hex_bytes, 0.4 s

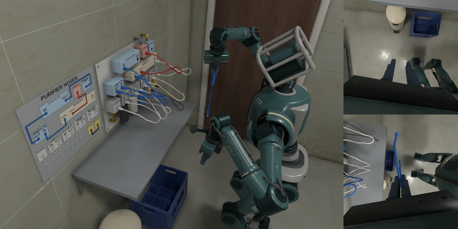R 216 538 1170, 2 98 19, 100 -2 -5, 5. L 144 737 772, -17 98 11, 52 0 85, 28. Base. Camera 1763, 1 56 83, 100 -1 0

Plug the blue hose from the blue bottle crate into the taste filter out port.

8428056EB800800800FFA83B8026E7800800800BEE800800800
